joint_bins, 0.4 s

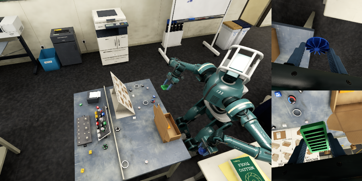R joints 74 54 -49 132 74 -103 58, 421 -198 1083, 50 9 -86, -17 99 0, 50. L joints 55 90 -63 135 78 -78 46, 326 341 925, 17 0 -99, 0 100 0, 53. Torso joints 387. Base. Camera 908 618 2009, -17 -66 -73, -97 24 1

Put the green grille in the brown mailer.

128 128 128 128 128 128 128 103 128 128 128 128 128 128 128 112 128 135 139 122
